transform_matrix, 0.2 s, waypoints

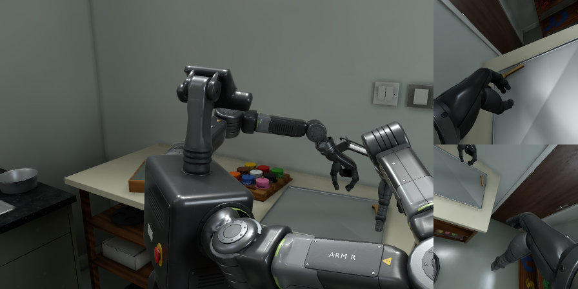R 416 -187 230, 0 0 -100, 94 34 0, 96, tips 15 -12 123, 21 106 124, 4 106 125, -13 107 122, -28 104 102. L 638 251 93, 0 0 -100, -87 49 0, 22, tips 15 -28 125, 23 -65 125, 6 -65 125, -10 -41 66, -21 -39 60. Base. Camera -221 -781 646, 34 89 -29, 93 -36 -1
right matrix: -0.342 0.940 0.001 0.416 0.940 0.342 0.001 -0.187 0.000 0.001 -1.000 0.230; gripper: 0.096; thumb: 0.015 -0.012 0.123; index: 0.021 0.106 0.124; middle: 0.004 0.106 0.125; ring: -0.013 0.107 0.122; little: -0.028 0.104 0.102
left matrix: -0.492 -0.871 -0.004 0.638 -0.871 0.492 0.001 0.251 0.001 0.005 -1.000 0.093; gripper: 0.022; thumb: 0.015 -0.028 0.125; index: 0.023 -0.065 0.125; middle: 0.006 -0.065 0.125; ring: -0.010 -0.041 0.066; little: -0.021 -0.039 0.060
base: 0.000 0.000 0.000

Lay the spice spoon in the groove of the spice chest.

right matrix: -0.342 0.940 0.000 0.416 0.940 0.342 0.001 -0.187 0.001 0.001 -1.000 0.231
left matrix: -0.548 -0.837 -0.004 0.673 -0.837 0.548 -0.002 0.202 0.004 0.002 -1.000 0.093; thumb: 0.015 -0.028 0.124; index: 0.023 -0.066 0.125; middle: 0.006 -0.064 0.125
